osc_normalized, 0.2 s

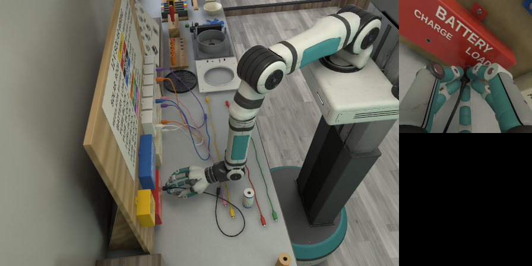R 671 199 94, 94 0 -34, -10 -95 -29, 19, tips 0 -19 146, 16 -5 146, 10 14 146, -11 13 146, -16 -5 145. Base. Camera 561 768 1059, -1 -65 -76, -100 8 -5

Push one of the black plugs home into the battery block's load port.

[-0.017, -0.001, 0.017, 0.000, 0.000, 0.000, 0.45, 0.000, -0.037, 0.007, 0.030, -0.010, 0.005, 0.018, 0.032, 0.007, -0.035, 0.051, -0.002, -0.067, -0.025, -0.003, 0.002, 0.000, 0.000]
